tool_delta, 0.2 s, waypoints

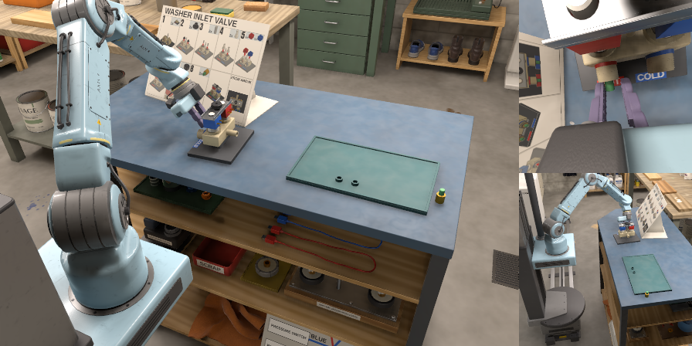R -174 622 1113, 53 82 -20, -35 0 -94, 21. Base. Camera 675, -2 59 81, 100 3 0

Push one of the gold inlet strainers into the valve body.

R500498500500500500500 B500500500
